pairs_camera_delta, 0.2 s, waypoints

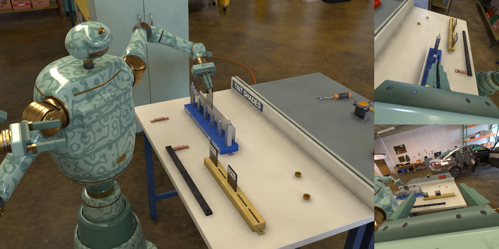R -355 23 1045, 91 -16 37, 41 43 -81, 110. L 109 -185 1843, 29 90 -33, -93 19 -30, 4. Base. Camera 1025, -2 -86 -51

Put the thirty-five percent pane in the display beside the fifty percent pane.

R: position x=+0 y=+0 z=+0 | L: position x=-1 y=+1 z=+2 grip=-4 | base forward=+0 left=+0 turn_left=+0.0
